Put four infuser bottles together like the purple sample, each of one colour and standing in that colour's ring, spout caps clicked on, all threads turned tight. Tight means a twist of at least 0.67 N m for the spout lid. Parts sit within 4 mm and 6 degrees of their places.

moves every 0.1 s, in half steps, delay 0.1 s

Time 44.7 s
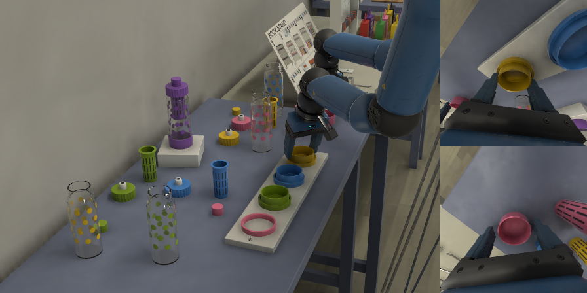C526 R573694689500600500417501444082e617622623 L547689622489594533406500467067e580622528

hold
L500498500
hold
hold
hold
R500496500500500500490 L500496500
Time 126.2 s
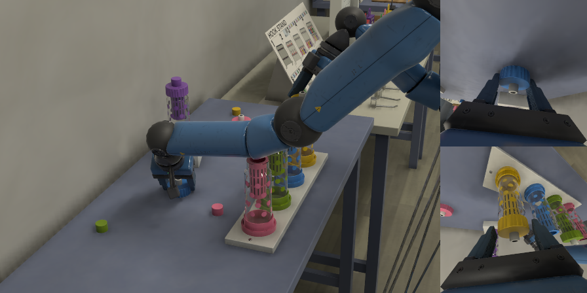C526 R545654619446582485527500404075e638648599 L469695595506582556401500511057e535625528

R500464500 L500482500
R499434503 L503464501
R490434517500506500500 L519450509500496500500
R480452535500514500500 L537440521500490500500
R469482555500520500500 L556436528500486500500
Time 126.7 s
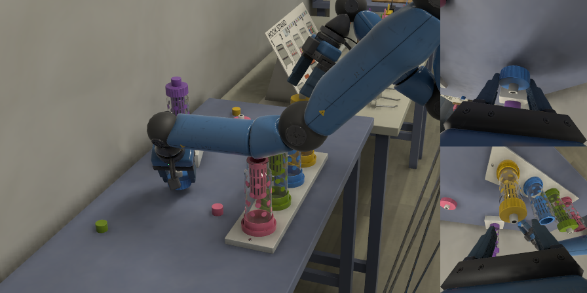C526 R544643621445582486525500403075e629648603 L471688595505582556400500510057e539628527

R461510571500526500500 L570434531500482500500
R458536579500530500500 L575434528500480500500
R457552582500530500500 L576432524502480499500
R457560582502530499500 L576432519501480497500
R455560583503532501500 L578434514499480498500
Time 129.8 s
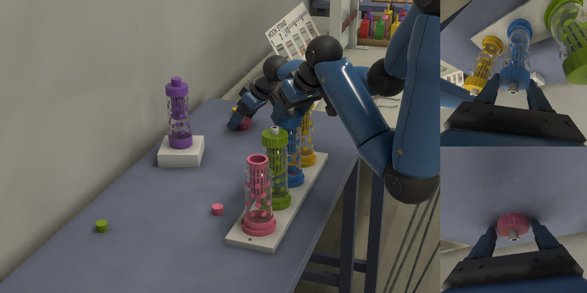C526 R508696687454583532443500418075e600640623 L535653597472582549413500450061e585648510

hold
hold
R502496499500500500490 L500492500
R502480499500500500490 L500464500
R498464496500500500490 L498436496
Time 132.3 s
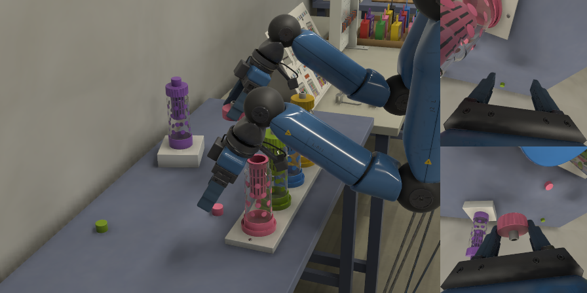C526 R502650597444582492515501401057e603643601 L488667522452587510481500402075e589648502

R513478399499474498500 L491528449499486498500
R515478398499474498500
R517478399500474500500 L500500500
R521482402500476500500
R523490401498476501500
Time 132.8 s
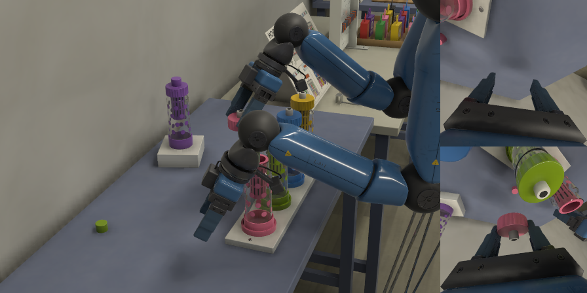C526 R506644569448583479538501407057e600642594 L487672513452588505489500401075e589648502

R524498398498474501500
R525500398500474500500
R525500406499476498500
R517502443
R505500482498496501500
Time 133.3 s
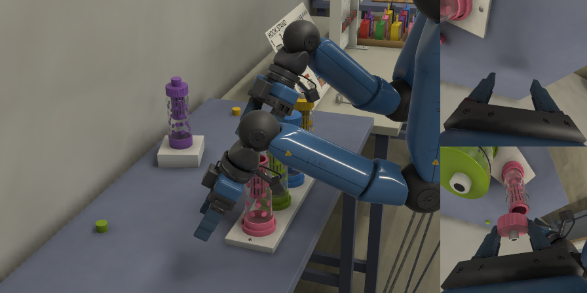C526 R513644542454583468557500418057e600641587 L487672513452588505489500401075e589648502

hold
hold
hold
hold
hold
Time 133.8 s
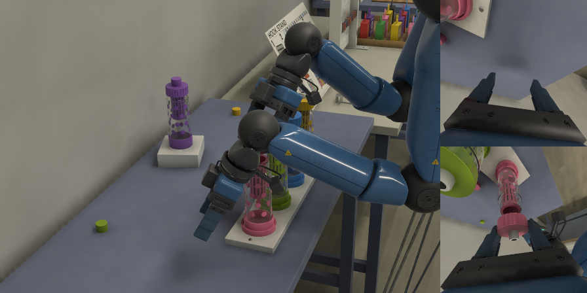C526 R513644542454582467558500418057e600641587 L487672513452588505489500401075e589648502

R501498502
hold
hold
hold
R500520500
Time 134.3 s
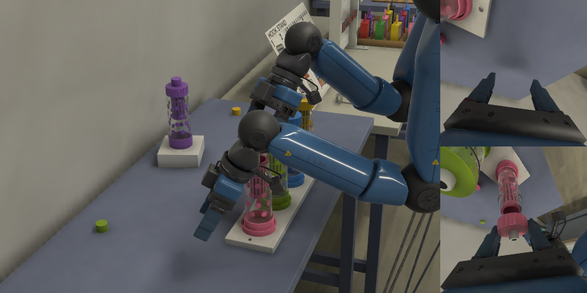C526 R513644542454582467558500418057e600641587 L487672513452588505489500401075e589648502

R501540502
R503538501
R503526501
R500520500
R500518500
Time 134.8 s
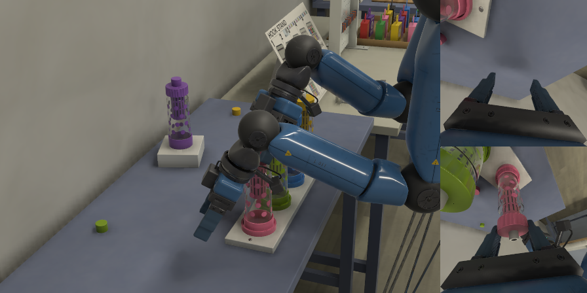C526 R513652542454582467558500418057e604643589 L487672513452588505489500401075e589648502

R500510500
hold
hold
R500504500500500500518
hold
hold
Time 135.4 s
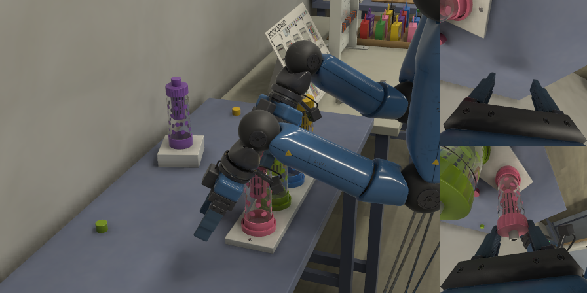C526 R513653542453582467558500418057e605643590 L487672513452588505489500401075e589648502

hold
hold
hold
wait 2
R500496500 L500496500
R500486500e497488499 L500488500e500488500
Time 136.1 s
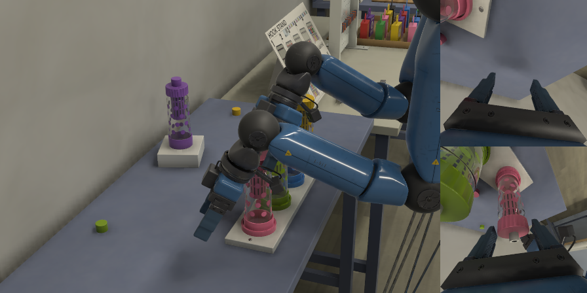C526 R513653542454582467558500418075e605643590 L487672513452588505489500401075e589648502

R500474500e497474499 L500476500e502474499
R500464500e500462500 L500464500e502462499
R502456499e497458499 L502454499e500458500
R502448499e495456498 L502448499e498458501
R500450500e495458498 L500450500e498460501
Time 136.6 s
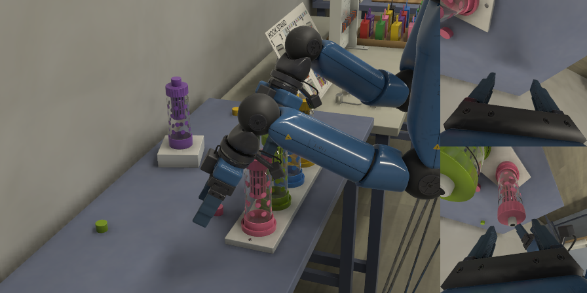C526 R513643542454582467558500418075e604633589 L487661513452588505489500401075e589639502

R500456500e497458499 L500456500e498460501
R500460500e498460501 L500460500e500460500
R500462500e500460500 L500462500e502460499
R500462500e500460500 L500462500e502460499
R500460500e500460500 L500460500e502460499
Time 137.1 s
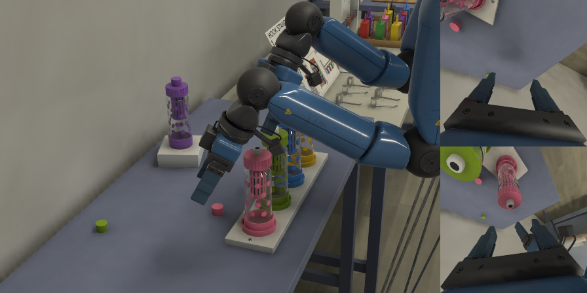C526 R513631542454582467558500418075e604622589 L486650513452588505489500401075e589627502

R500460500e500460500 L500460500e502460499
R500458500e500460500 L500458500e500460500
R501460502e500460500 L500460500e502460499
R500460500e500460500 L500460500e502460499
R502460499e500460500 L503460501e502460499
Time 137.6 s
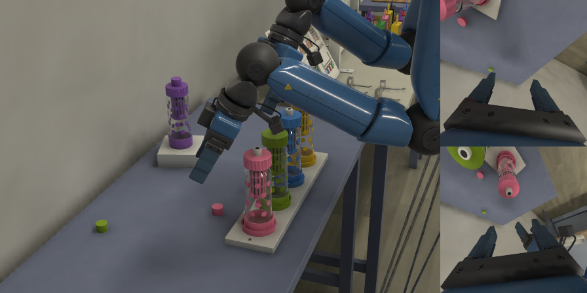C526 R513620542454582467558500418075e604611589 L486639513452588505489500401075e588616502

R502462499e500460500 L503462501e502460499
R500470500e503462501 L500470500e504460500
R500482500e503472503 L500482500e504470500
L500494500
hold
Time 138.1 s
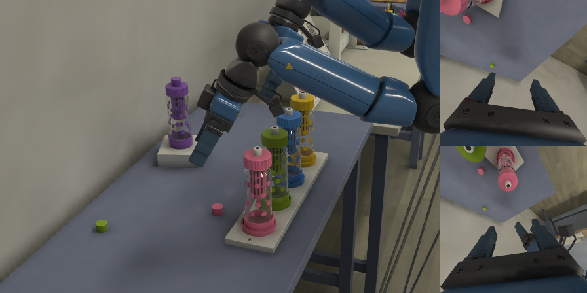C526 R513614542454582467558500418075e605603590 L487632513452588505489500401075e589608502

hold
hold
hold
R507506517509488501500
R517512534518478501500
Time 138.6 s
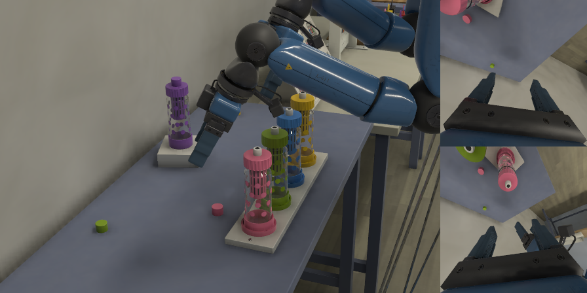C526 R514614544455583468561502420075e605603590 L487632513452588505489500401075e589608502

R520514541519476503500
R517514540519476503500 L503500507499500503500
R517514539519474503500 L520508537501504513500
R519514540520474500500 L538516568504508524500
R521514539520474500500 L553518577505510531500
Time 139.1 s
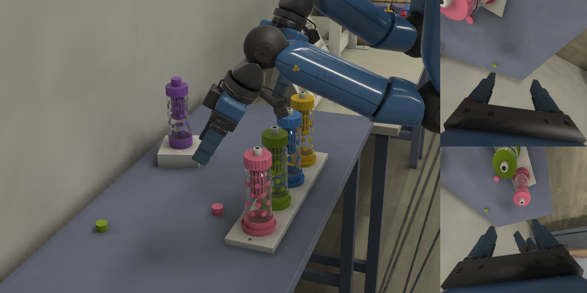C526 R518618555460588473578517439075e609605593 L490634521445583507487500401075e598608500

R519514540518474501500 L562516573506510534500
R519514540518474501500 L571516563506510534500
R519514540517474499500 L575518553508512534500
R517514539517472499500 L578520538508512534500
R513516531516472497500 L579526527508510529500
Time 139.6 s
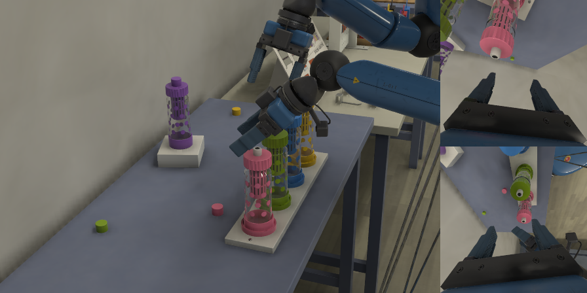C526 R523622565465591478589524462075e612606596 L507639536425564516478499402075e617602486

R501522502517476495500 L573538518508510525500
R488530472518478490500 L561552511507508521500
R481532456519478488500 L542570506505506515500
R480532454518476486500 L524584500504504509500
R483532455518476486500 L517592499502502506500
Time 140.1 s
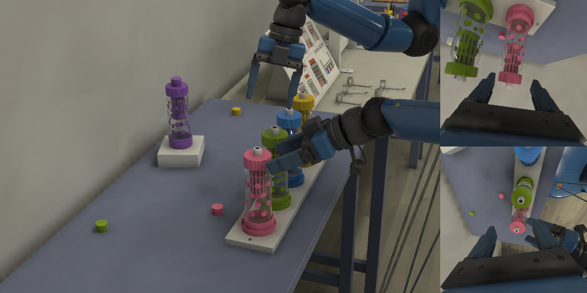C526 R521630559479597487598520491075e604603591 L524656540415546525471500404075e615596465

R484530457516476487500 L518598501502500504500
R484528457513476486500 L518600501502500504500
R484528457511476484500 L515594500502502504500
R485530454511476484500 L511556500
R485528456511470484500 L504518498
